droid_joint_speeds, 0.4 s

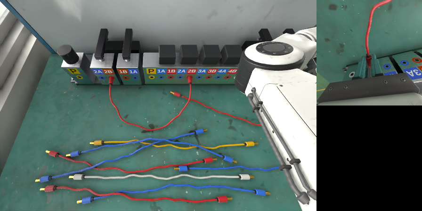R joints -1 68 80 79 -60 -92 -69, 763 -359 99, 13 -1 -99, 9 100 0, 15. Torso joints 587. Base. Head 0 67. Camera 500 195 543, 39 0 -92, 0 -100 0

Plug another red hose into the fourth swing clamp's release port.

[-0.02, -0.04, 0.03, -0.12, 0.05, 0.08, -0.06, 1.00, 0.001, 0.000, 0.000, 0.000, 0.00, 0.00]
